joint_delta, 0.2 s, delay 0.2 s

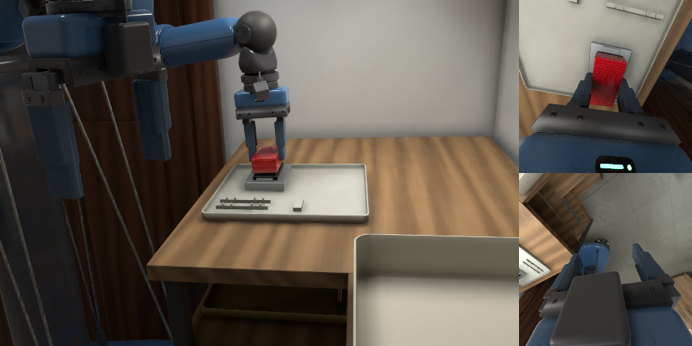R joints 13 24 91 0 -115 -13, 551 -321 209, 0 0 -100, 0 -100 0, 94. L joints -6 -6 103 0 -94 116, 408 182 61, 5 -1 -100, -94 -34 -5, 45. Torso joints 805. Base. Camera 873 -609 331, -50 81 -32, 86 51 -6

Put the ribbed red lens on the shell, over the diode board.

R500500499500500500500 L501523471500474499488 B500500500
